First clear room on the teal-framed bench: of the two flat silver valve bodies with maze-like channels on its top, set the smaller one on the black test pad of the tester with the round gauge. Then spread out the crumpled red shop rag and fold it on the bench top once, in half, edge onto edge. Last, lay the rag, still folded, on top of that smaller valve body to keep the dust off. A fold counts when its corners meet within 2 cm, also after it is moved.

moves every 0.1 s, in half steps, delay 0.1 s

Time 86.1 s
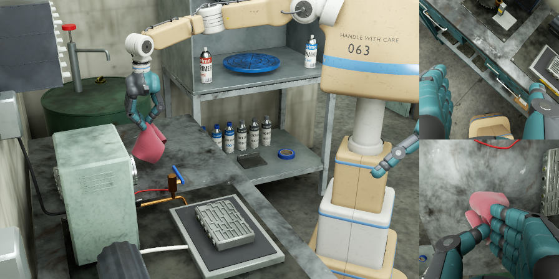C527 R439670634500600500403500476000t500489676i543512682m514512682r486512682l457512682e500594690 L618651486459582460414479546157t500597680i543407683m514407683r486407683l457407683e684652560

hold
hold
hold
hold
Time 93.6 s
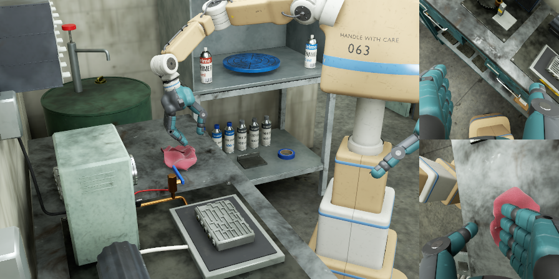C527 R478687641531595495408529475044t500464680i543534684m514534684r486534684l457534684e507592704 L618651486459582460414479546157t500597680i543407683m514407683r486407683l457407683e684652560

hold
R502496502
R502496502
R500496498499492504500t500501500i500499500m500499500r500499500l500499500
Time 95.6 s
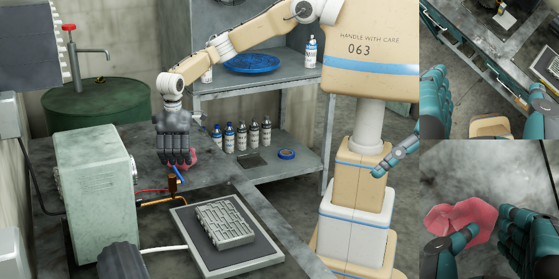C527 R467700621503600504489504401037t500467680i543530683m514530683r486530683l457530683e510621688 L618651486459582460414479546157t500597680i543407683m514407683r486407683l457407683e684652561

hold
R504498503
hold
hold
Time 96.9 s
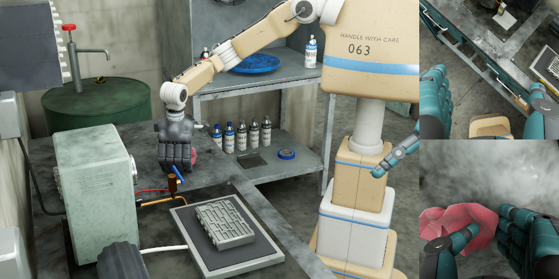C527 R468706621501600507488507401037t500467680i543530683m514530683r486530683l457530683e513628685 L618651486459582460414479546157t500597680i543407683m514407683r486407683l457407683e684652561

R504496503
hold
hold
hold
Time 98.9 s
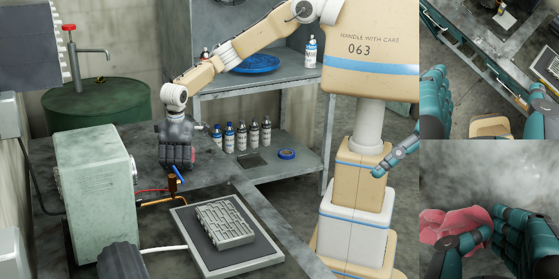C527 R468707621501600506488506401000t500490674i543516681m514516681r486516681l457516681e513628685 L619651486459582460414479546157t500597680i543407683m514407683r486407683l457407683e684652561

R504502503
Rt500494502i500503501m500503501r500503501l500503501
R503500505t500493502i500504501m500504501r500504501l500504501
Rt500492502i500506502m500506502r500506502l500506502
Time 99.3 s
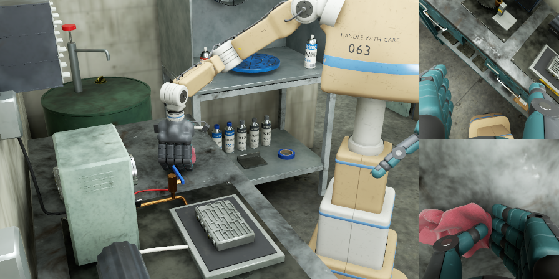C527 R468707621501600506488506401007t500483678i543516682m514516682r486516682l457516682e513628685 L619651486459582460414479546157t500597680i543407683m514407683r486407683l457407683e684652561

Rt500492502
Rt500493502i500506502m500506502r500506502l500506502
Rt500498501i500502501m500502501r500502501l500502501
Rt500502500
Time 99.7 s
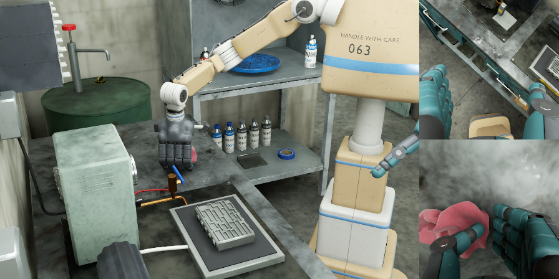C527 R468707622501600506488506401018t500476680i543519683m514519683r486519683l457520683e513628685 L619651486459582460414479546157t500597680i543407683m514407683r486407683l457407683e684652561

R504500501t500509498i500498500m500498500r500498500l500498500
Rt500514495i500496499m500496499r500496499l500496499
Rt500515494i500495498m500495498r500495498l500495498
R503498505t500518492i500492498m500492498r500492498l500492498
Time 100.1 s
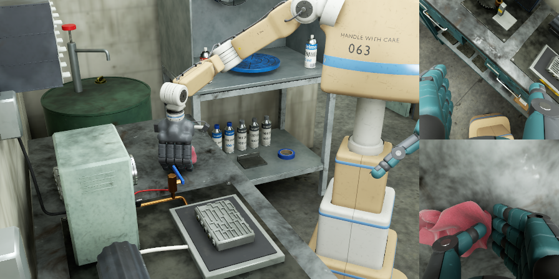C527 R468707621501600506488506401008t500483678i543517682m514517682r486517682l457517682e513628685 L618651486459582460414479546157t500597680i543407683m514407683r486407683l457407683e684652561

R503498507t500513494
R503498505t500507497
Rt500504500i500497500m500497500r500497500l500497500
Rt500502500i500498500m500498500r500498500l500498500
R502500500t500500501i500499500m500499500r500499500l500499500
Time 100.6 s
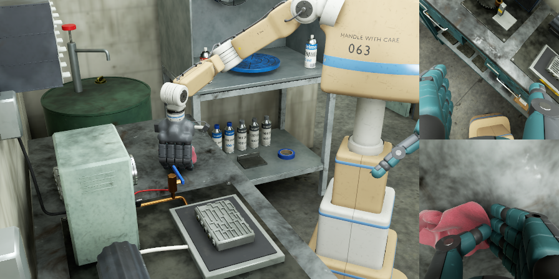C527 R468707622501600506487506401000t500491676i543513682m514513682r486513682l457513682e513628686 L619651486459582460414479546157t500597680i543407683m514407683r486407683l457407683e684652561

Rt500498502
hold
R504500503t500504499i500497500m500497500r500497500l500497500
R503500505t500510496i500496499m500496499r500496499l500496499
Rt500518491i500492497m500492497r500492497l500492497
R503500507t500519490i500491497m500491497r500491497l500491497
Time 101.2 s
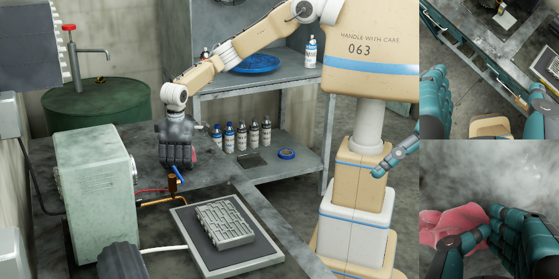C527 R468707622501600506488506401000t500490677i543511682m514511682r486511682l457511682e513628685 L618651486459582460414479546157t500597680i543407683m514407683r486407683l457407683e684652561

hold
hold
hold
R504482503498500502500i500491496m500491496r500491496l500491496
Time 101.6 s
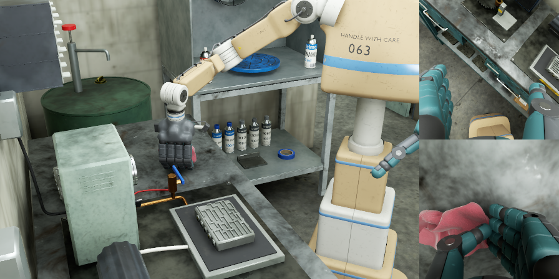C527 R468707622501600506487506401000t500491676i543511682m514511682r486511682l457511682e513628686 L619651486459582460414479546157t500597680i543407683m514407683r486407683l457407683e684652561

R503470505496500501500t500519490
R501460504494500501500
R503458505494500501500
R501454504494500501500
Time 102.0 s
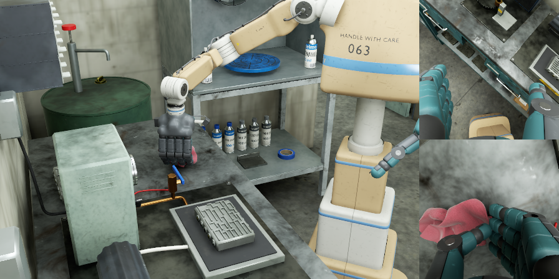C527 R468702623500600503487503401000t500492676i543510682m514510682r486511682l457510682e512623689 L618651486459582460414479546157t500597680i543407683m514407683r486407683l457407683e684652561

R501452506494500497500
R500442510497500493500
R502436514497500491500
R501434516497500491500
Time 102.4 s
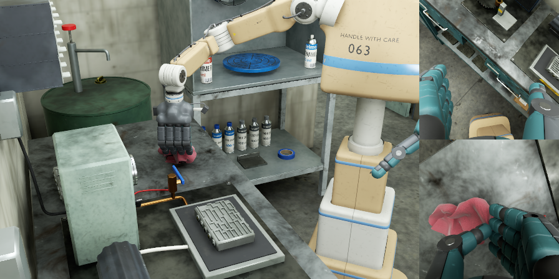C527 R468691624503600500487500401000t500492676i543510682m514510682r486511682l457510682e508612694 L619651486459582460414479546157t500597680i543407683m514407683r486407683l457407683e684652561

R501434518499500492500
R501442516499500492500
R502452512499500494500
R501470508499500496500
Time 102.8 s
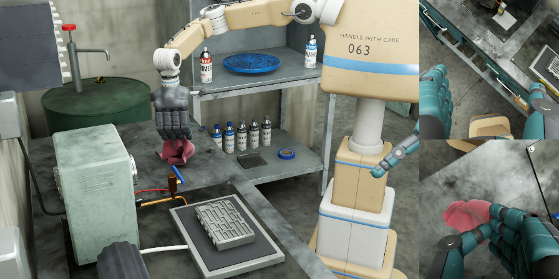C527 R468678627509600499487500401000t500492676i543510682m514510682r486511682l457510682e503593697 L618651486459582460414479546157t500597680i543407683m514407683r486407683l457407683e684652561

hold
hold
hold
hold
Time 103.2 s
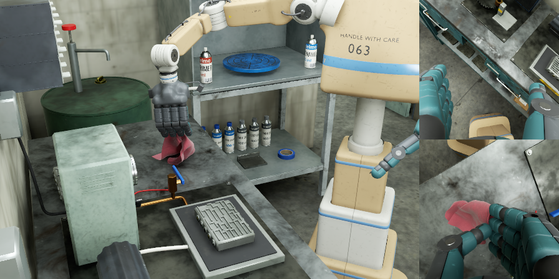C527 R467677627510599499487500401000t500492676i543510682m514510682r486511682l457510682e503592697 L618651486459582460414479546157t500597680i543407683m514407683r486407683l457407683e684652561

hold
R506496503
R505496505
hold
hold
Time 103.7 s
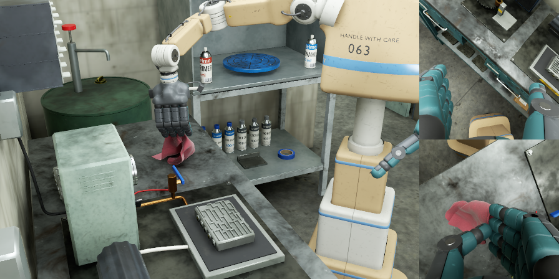C527 R468677628510599499487500401000t500492676i543510682m514510682r486511682l457510682e503592698 L618651486459582460414479546157t500597680i543407683m514407683r486407683l457407683e684652560

hold
R508476499496500487500
R515458494490500474500
R519448493487500467500
R521450493487500467500
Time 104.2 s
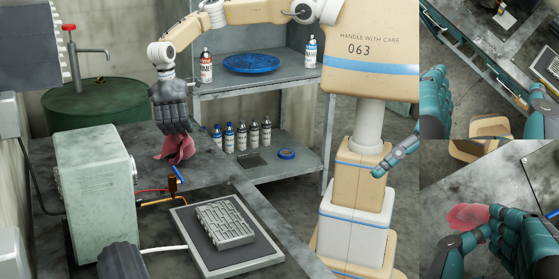C527 R469673627519598495487498401000t500492676i543510682m514510682r486511682l457510682e502589697 L618651486459582460414479546157t500597680i543407683m514407683r486407683l457407683e684652560

R519448493488502465500
R521448493486500465500
R523450494486500465500
R524450492486500465500
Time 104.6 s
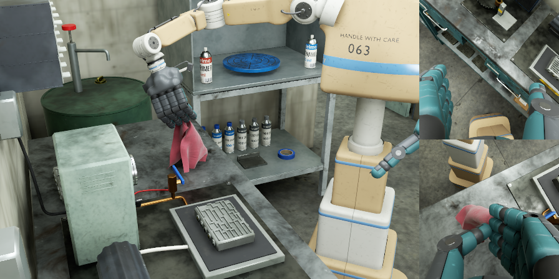C527 R473662624546588485485490402000t500492676i543510682m514510682r486511682l457510682e501590693 L618651486459582460414479546157t500597680i543407683m514407683r486407683l457407683e684652561

R524450492486500465500
R524450492485500467500
R528446492481502468500
R528444492479504470500
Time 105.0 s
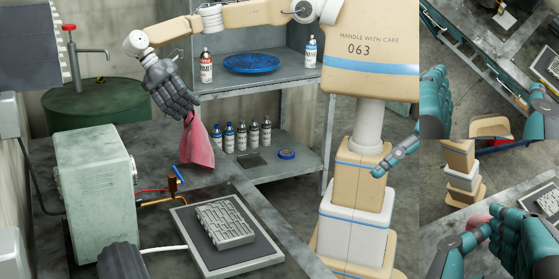C527 R477652622563574476482484403000t500492676i543510682m514510682r486511682l457510682e500594689 L618651486459582460414479546157t500597680i543407683m514407683r486407683l457407683e684652561

R527442494477506470500
R528444492476506472500
R528444492476504472500
R528446491476504472500
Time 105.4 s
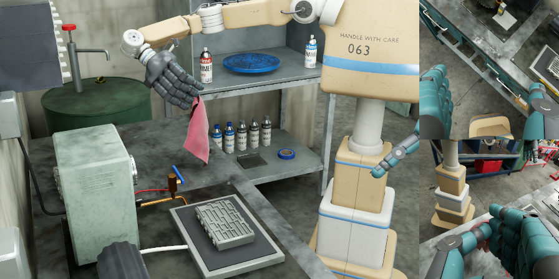C527 R482641620576554463474473407000t500492676i543510682m514510682r486510682l457510682e500593690 L619651486459582460414479546157t500597680i543407683m514407683r486407683l457407683e684652561

R526452492480504474500
R521462495485502479500
R514476498490502488500
hold
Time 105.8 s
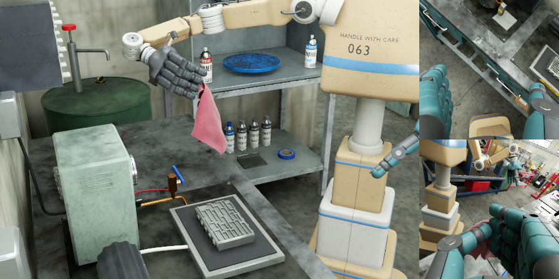C527 R486630617583532454466465413000t500492676i543510682m514510682r486510682l457510682e501595692 L618651486459582460414479546157t500597680i543407683m514407683r486407683l457407683e684652560

hold
hold
hold
hold
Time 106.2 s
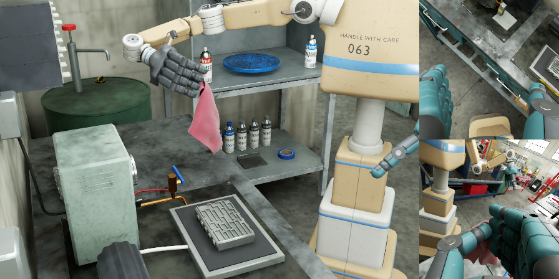C527 R486630617583531453465464413000t500492676i543510682m514510682r486510682l457510682e501595692 L618651486459582460414479546157t500597680i543407683m514407683r486407683l457407683e684652560

R508498501
hold
hold
hold
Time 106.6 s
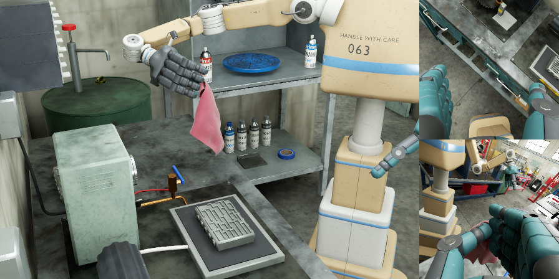C527 R487630617583531454465464413000t500492676i543510682m514510682r486510682l457510682e501595692 L618651486459582460414479546157t500597680i543407683m514407683r486407683l457407683e684652560

hold
hold
hold
hold
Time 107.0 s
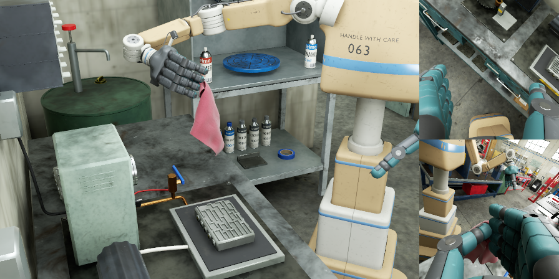C527 R487630617583531454465464413000t500492676i543510682m514510682r486510682l457510682e501595692 L618651486459582460414479546157t500597680i543407683m514407683r486407683l457407683e684652561

hold
hold
hold
hold
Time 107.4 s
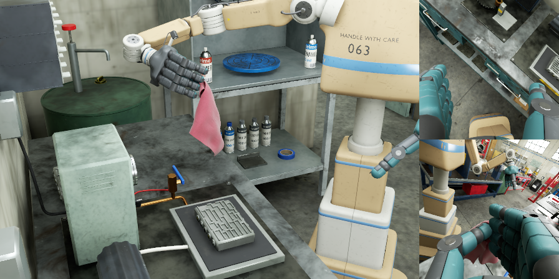C527 R487630617583531454465464413000t500492676i543510682m514510682r486510682l457510682e501595692 L618651486459582460414479546157t500597680i543407683m514407683r486407683l457407683e684652560

hold
hold
hold
hold
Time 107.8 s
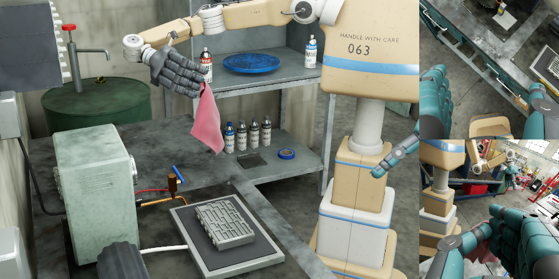C527 R487630617583531454465464413000t500492676i543510682m514510682r486510682l457510682e501595692 L618651486459582460414479546157t500597680i543407683m514407683r486407683l457407683e684652560

hold
hold
hold
hold
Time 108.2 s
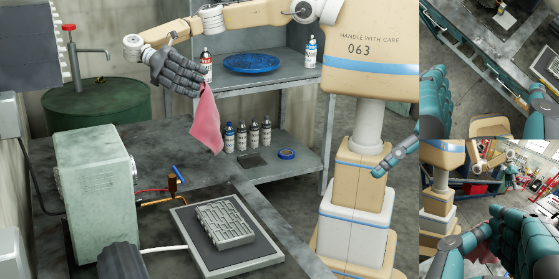C527 R487630617583531454465464413000t500492676i543510682m514510682r486510682l457510682e501595692 L618651486459582460414479546157t500597680i543407683m514407683r486407683l457407683e684652560

hold
hold
hold
hold
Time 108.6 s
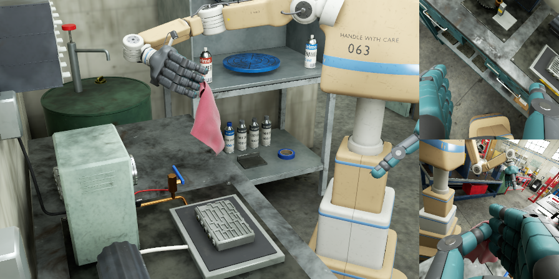C527 R487630617583531454465464413000t500492676i543510682m514510682r486510682l457510682e501595692 L618651486459582460414479546157t500597680i543407683m514407683r486407683l457407683e684652560

hold
hold
hold
hold
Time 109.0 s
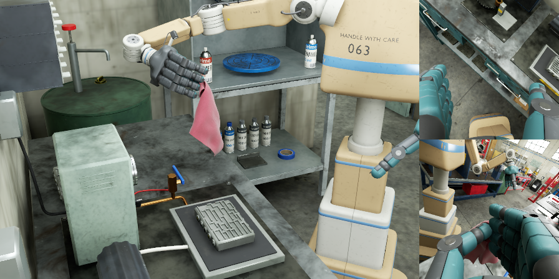C527 R487630617583531454465464413000t500492676i543510682m514510682r486510682l457510682e501595692 L618651486459582460414479546157t500597680i543407683m514407683r486407683l457407683e684652560

hold
hold
R480498511501504508500
R456502521499506518500
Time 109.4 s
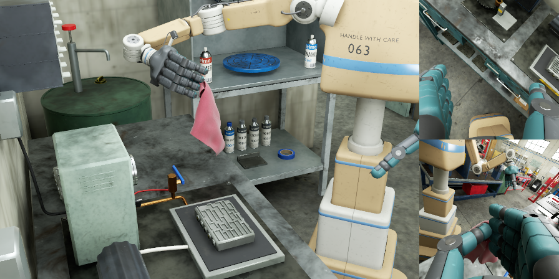C527 R487630617583531454465464413000t500492676i543510682m514510682r486510682l457510682e501595692 L618651486459582460414479546157t500597680i543407683m514407683r486407683l457407683e684652560

R439504526498508524500
R435506528500510526500
R435506528500510526500
R435506528501510529500
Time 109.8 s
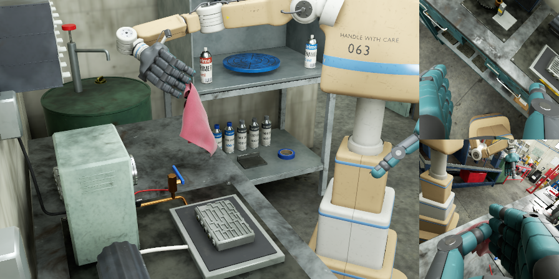C527 R474632621575543449466459416000t500492676i543510682m514510682r486510682l457510682e500592690 L618651486459582460414479546157t500597680i543407683m514407683r486407683l457407683e684652560

R435506526505508531500
R435504528511508532500
R435504528512508535500
R437506526514506535500
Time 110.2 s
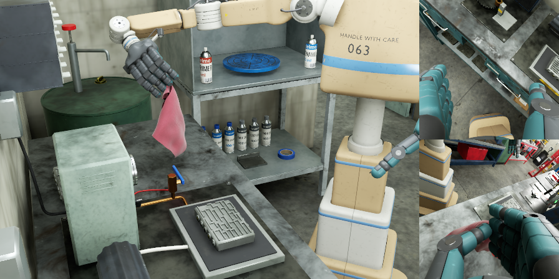C527 R458635627560559446470454416000t500492676i543510682m514510682r486510682l457510682e498589686 L618651486459582460414479546157t500597680i543407683m514407683r486407683l457407683e684652560

R437506526517506533500
R439504524519504532500
R442504521521502530500
R444506519526502529500
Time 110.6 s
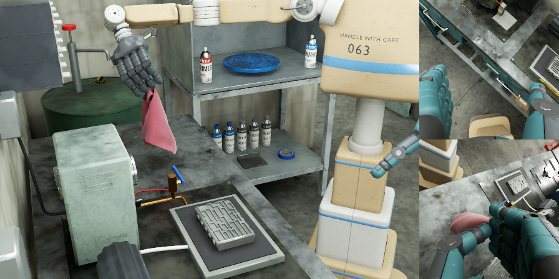C527 R441637633541579454478459411000t500492676i543510682m514510682r486510682l457510682e496585679 L618651486459582460414479546157t500597680i543407683m514407683r486407683l457407683e684652560

R446506519528502527500
R448504520528502527500
R457504515522500524500
R467502513517500519500
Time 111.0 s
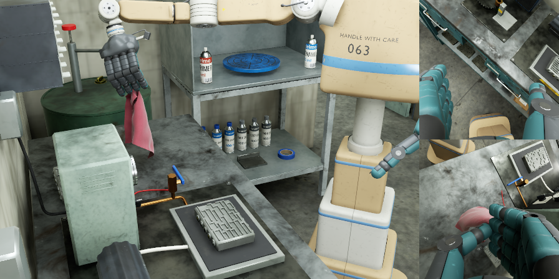C527 R429639636527591467483471406000t500492676i543510682m514510682r486510682l457510682e494584671 L618651486459582460413479546157t500597680i543407683m514407683r486407683l457407683e684652561

R486500510510500512500
hold
hold
hold
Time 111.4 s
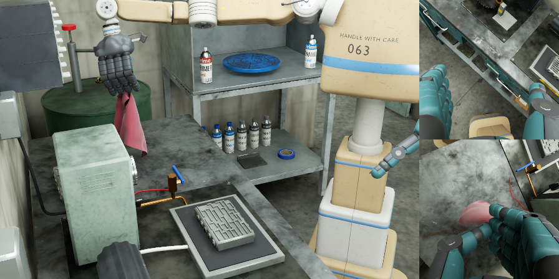C527 R423640638519595475486478404000t500492676i543510682m514510682r486510682l457510682e493583668 L618651486459582460414479546157t500597680i543407683m514407683r486407683l457407683e684652561

hold
hold
R512496500
R514496500
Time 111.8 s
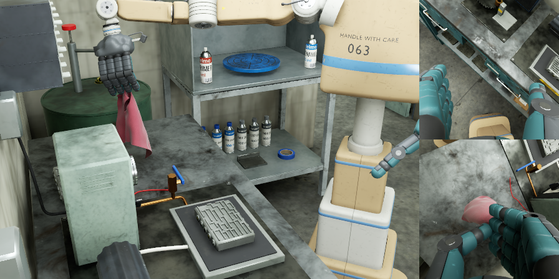C527 R423640638518595475486478404000t500492676i543510682m514510682r486510682l457510682e493583668 L618651486459582460414479546157t500597680i543407683m514407683r486407683l457407683e684652560

hold
hold
hold
hold
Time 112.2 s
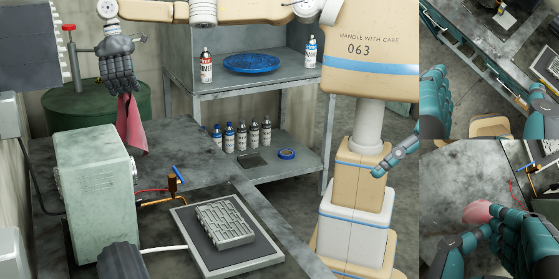C527 R424640638518595475486478404000t500492676i543510682m514510682r486510682l457510682e494583669 L618651486459582460414479546157t500597680i543407683m514407683r486407683l457407683e684652560

hold
hold
hold
R514498502
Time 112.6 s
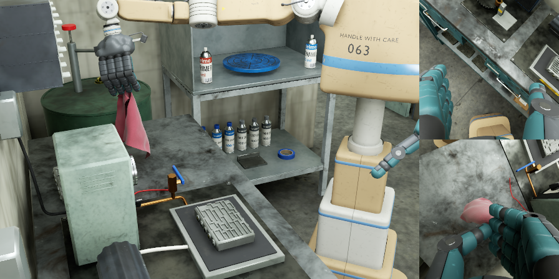C527 R423640638518595475486478404000t500492676i543510682m514510682r486510682l457510682e494583669 L618651486459582460414479546157t500597680i543407683m514407683r486407683l457407683e684652560

R524516504502500498500
R537538506505500497500
R545552508505500495500
R547552508507500495500
